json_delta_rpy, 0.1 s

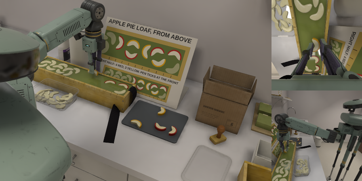R 704 366 115, 0 -1 -100, 95 32 0, 20. Base. Camera 48 -428 723, 63 53 -57, 68 -73 8

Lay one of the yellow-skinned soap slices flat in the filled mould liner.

{"arm": {"position": {"x": -0.3, "y": 0.8, "z": -4.6}, "grip": 0.13}}
